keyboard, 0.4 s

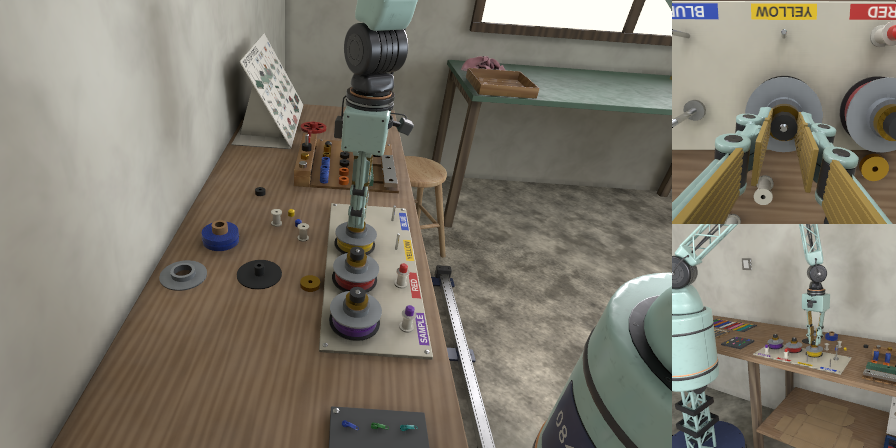R 78 513 834, -1 100 0, -17 0 -99, 26. Base. Camera 610, 3 55 84, 100 -6 0

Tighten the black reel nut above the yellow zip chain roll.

> e31 z10
